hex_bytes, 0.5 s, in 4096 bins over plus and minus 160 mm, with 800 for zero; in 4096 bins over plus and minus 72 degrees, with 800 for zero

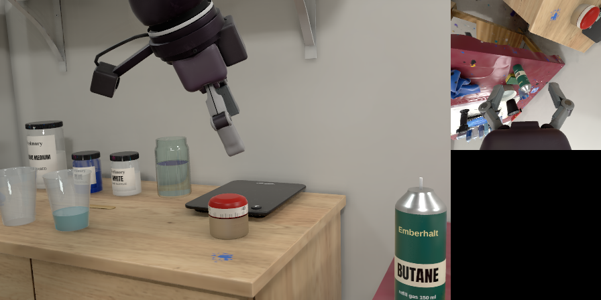R 7 65 509, 35 87 33, -2 -35 94, 70. Camera 264, -1 16 99, 100 5 0

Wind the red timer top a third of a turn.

8D5BFE8496F37A59C7009
